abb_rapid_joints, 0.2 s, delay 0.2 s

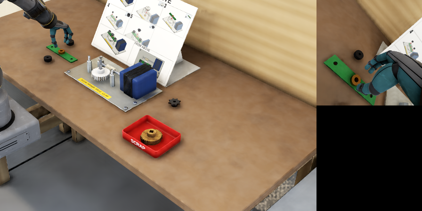R joints -45 31 -11 100 -40 23 69, 504 263 51, 0 0 -100, 100 2 0, 36, tips 13 15 105, 20 64 105, 5 64 105. Torso joints 536. Base. Camera -466 -1299 1058, 56 58 -58, 73 -68 2
MoveAbsJ [-45.0,30.7,-11.0,100.2,-39.5,23.5,68.7], vmax, fine, tool0;
g_MoveTo 36.1;
Set_thumb [12.8,14.9,104.6];
Set_index [19.8,63.6,105.3];
Set_middle [5.5,63.7,105.3];
Set_torso [535.9];
Set_base [0.0,0.0,0.0];

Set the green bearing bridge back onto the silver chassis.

MoveAbsJ [-47.5,34.9,-13.9,100.5,-41.7,19.7,73.2], vmax, fine, tool0;
g_MoveTo 29.2;
Set_thumb [12.7,20.0,104.6];
Set_index [19.8,59.6,105.3];
Set_middle [5.5,59.7,105.3];
